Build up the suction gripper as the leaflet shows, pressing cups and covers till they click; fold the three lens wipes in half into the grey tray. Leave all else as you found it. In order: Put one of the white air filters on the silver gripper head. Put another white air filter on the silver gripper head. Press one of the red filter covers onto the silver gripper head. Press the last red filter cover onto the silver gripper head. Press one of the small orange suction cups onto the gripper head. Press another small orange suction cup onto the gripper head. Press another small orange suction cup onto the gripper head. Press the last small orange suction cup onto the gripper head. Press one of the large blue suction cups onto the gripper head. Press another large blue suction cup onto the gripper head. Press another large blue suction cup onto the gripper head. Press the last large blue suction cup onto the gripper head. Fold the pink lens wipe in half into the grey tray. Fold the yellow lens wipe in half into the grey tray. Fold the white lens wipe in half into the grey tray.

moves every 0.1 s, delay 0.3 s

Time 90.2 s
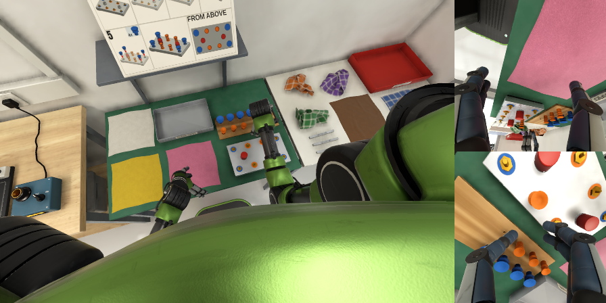C568 R537710364499599489464489407040t500471646i512528647m488528646e550656269 L464714297528594520442500582126t500575645i512426647m488426647e428644193 E485569

R478512521501497501500
R484514515501498501500
R489513510
hold
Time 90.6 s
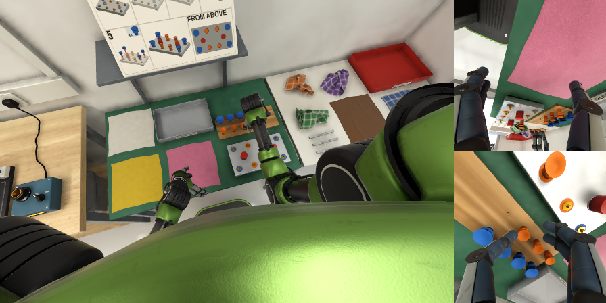C568 R528711372498600491468491406040t500471646i512528647m488528646e547655277 L464714297528594520442500582126t500575645i512426647m488426647e428644193 E485569

R498503501
hold
hold
R500502501
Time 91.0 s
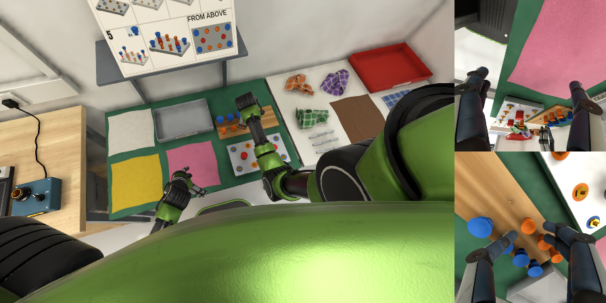C568 R524715376498600491470491405040t500471646i512528647m488528646e545654282 L464714297528594520442500582126t500575645i512426647m488426647e428644192 E485569

R500505502
R500508503
R500510502
R500512500
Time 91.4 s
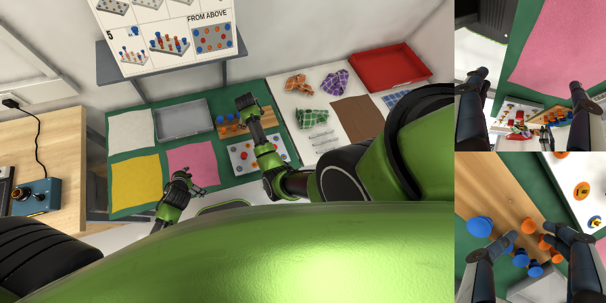C568 R524716377498600492470491405040t500471646i512528647m488528646e545654282 L464714297528594520442500582126t500575645i512426647m488426647e428644193 E485569

R500513499
R500514499
R500513499
R500512499
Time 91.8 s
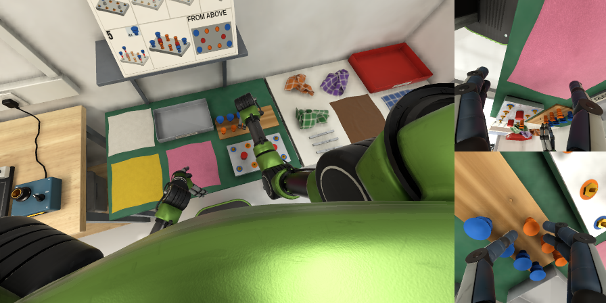C568 R523719378498600492470491405040t500471646i512528647m488528646e545654283 L464714297528594520442500582126t500575645i512426647m488426647e428644192 E485569

R500509499
R501506499
hold
hold
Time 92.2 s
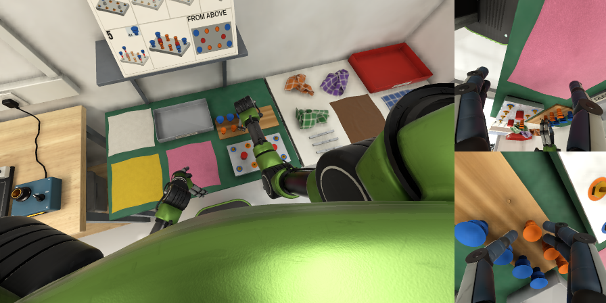C568 R523724378498600491470491405040t500471646i512528647m488528646e545653284 L464714297528594520442500582126t500575645i512426647m488426647e428644192 E485569

hold
Rt500504500i500496500m500496500
Rt500505500i500495500
Rt500505500i500495500m500496500
Rt500505500i500495500m500496500
